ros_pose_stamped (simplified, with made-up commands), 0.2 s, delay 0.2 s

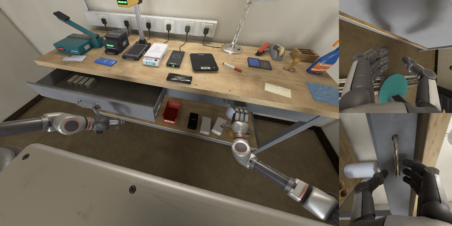R 606 -280 47, 100 -3 0, 0 0 100, 33, tips 0 -26 145, 23 24 146, 0 24 146, -23 24 146. L 388 382 25, 57 -39 -72, 4 -86 50, 29, tips 0 24 145, 23 -23 147, 0 -23 147, -23 -23 147. Camera 121 17 590, 58 14 -80, 23 -97 0
right_pose: {position: {x: 0.6056, y: -0.2800, z: 0.0472}, orientation: {x: 0.506, y: 0.495, z: 0.493, w: 0.507}}
right_gripper: {position: 0.0326}
right_thumb: {thumb_x: 0.0000, thumb_y: -0.0259, thumb_z: 0.1447}
right_index: {index_x: 0.0230, index_y: 0.0243, index_z: 0.1463}
right_middle: {middle_x: 0.0000, middle_y: 0.0243, middle_z: 0.1463}
right_ring: {ring_x: -0.0230, ring_y: 0.0243, ring_z: 0.1463}
left_pose: {position: {x: 0.3881, y: 0.3816, z: 0.0249}, orientation: {x: 0.923, y: 0.094, z: 0.284, w: 0.243}}
left_gripper: {position: 0.0294}
left_thumb: {thumb_x: 0.0000, thumb_y: 0.0244, thumb_z: 0.1446}
left_index: {index_x: 0.0230, index_y: -0.0227, index_z: 0.1466}
left_middle: {middle_x: 0.0000, middle_y: -0.0227, middle_z: 0.1466}
left_ring: {ring_x: -0.0230, ring_y: -0.0227, ring_z: 0.1465}

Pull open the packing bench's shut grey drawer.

right_pose: {position: {x: 0.6514, y: -0.2759, z: 0.0509}, orientation: {x: 0.506, y: 0.495, z: 0.493, w: 0.507}}
right_gripper: {position: 0.0213}
right_thumb: {thumb_x: 0.0000, thumb_y: -0.0200, thumb_z: 0.1447}
right_index: {index_x: 0.0230, index_y: 0.0181, index_z: 0.1463}
right_middle: {middle_x: 0.0000, middle_y: 0.0181, middle_z: 0.1463}
right_ring: {ring_x: -0.0230, ring_y: 0.0181, ring_z: 0.1463}
left_pose: {position: {x: 0.3882, y: 0.3817, z: 0.0248}, orientation: {x: 0.923, y: 0.094, z: 0.284, w: 0.243}}
left_gripper: {position: 0.0302}
left_thumb: {thumb_x: 0.0000, thumb_y: 0.0251, thumb_z: 0.1446}
left_index: {index_x: 0.0230, index_y: -0.0231, index_z: 0.1467}
left_middle: {middle_x: 0.0000, middle_y: -0.0231, middle_z: 0.1467}
left_ring: {ring_x: -0.0230, ring_y: -0.0231, ring_z: 0.1466}
